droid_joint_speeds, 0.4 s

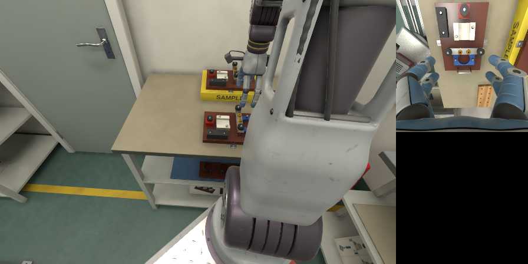R joints 48 10 122 0 47 -6, 577 -311 189, 1 0 -100, 74 -67 1, 101, tips 18 -58 147, 18 58 147, -18 58 147, -18 -58 147. Torso joints 373. Base. Camera 287 141 543, 52 -42 -74, -63 -78 0

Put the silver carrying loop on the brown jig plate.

done
